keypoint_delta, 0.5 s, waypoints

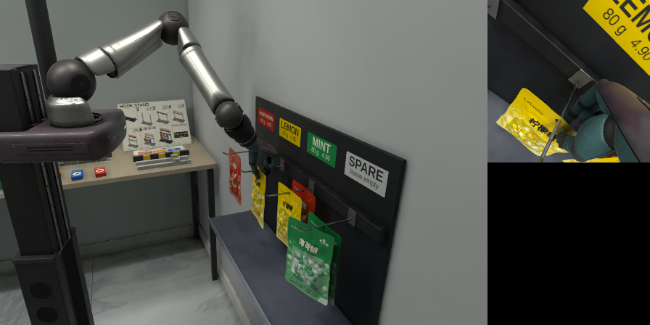R 56 432 1010, 0 100 0, 91 0 42, 3, tips 15 34 124, 16 60 125, 7 44 74, -10 40 66, -21 39 59. Camera 1522, 0 36 93, 100 0 0

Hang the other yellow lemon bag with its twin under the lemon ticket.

R484453494521503509530496512t500496500i500503500m500500499r500500500l500500500
